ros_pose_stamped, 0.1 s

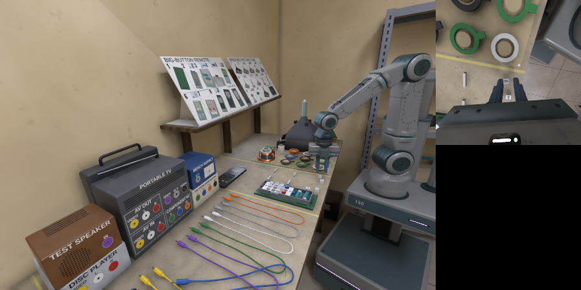R 310 -197 38, 0 1 -100, -51 86 1, 21. Base. Camera 1153 122 479, -60 -73 -33, -75 66 -9
pose: {position: {x: 0.3101, y: -0.1967, z: 0.0382}, orientation: {x: 0.263, y: -0.965, z: -0.005, w: 0.000}}
gripper: {position: 0.0215}
base: {forward: 0.0000, left: 0.0000, turn_left: 0.000}

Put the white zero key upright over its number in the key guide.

pose: {position: {x: 0.3096, y: -0.1972, z: 0.0374}, orientation: {x: 0.265, y: -0.964, z: -0.004, w: 0.003}}
base: {forward: 0.0001, left: 0.0000, turn_left: 0.000}
